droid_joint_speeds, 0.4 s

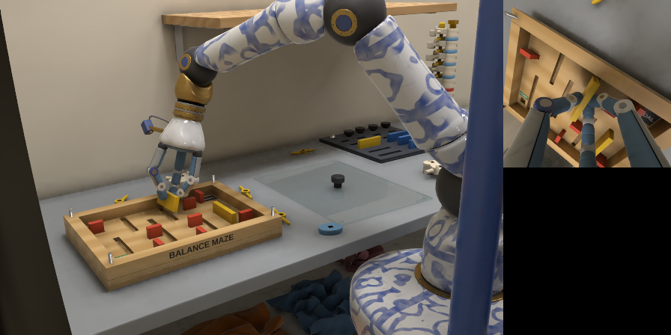R joints -53 30 -28 87 36 64 104, 463 355 59, -5 33 -94, -3 -94 -33, 4, tips 0 -15 146, 7 5 144, -4 5 145. Torso joints 374. Base. Camera -449 739 433, 81 -50 -32, -54 -84 -3

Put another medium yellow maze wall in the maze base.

[0.02, 0.03, 0.02, 0.06, 0.03, -0.08, -0.05, 0.98, 0.000, 0.000, 0.000, 0.000, 0.000, 0.000, 0.000, 0.000, 0.000, 0.000, 0.000, 0.000, 0.000]
